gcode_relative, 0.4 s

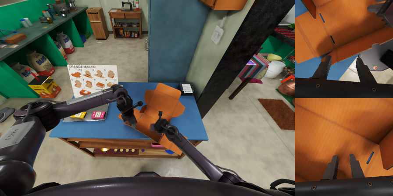R 466 -77 817, 33 0 -95, -1 -100 0, 25. L 467 99 923, 3 -8 -100, -88 -48 2, 54. Base. Head 0 50. Camera 132 1 1578, 64 0 -77, 0 -100 0

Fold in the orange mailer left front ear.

T2 G91 G1 X6.1 Y7.7 Z-4.6 A-1.5 B3.0 C-16.4 S110.0
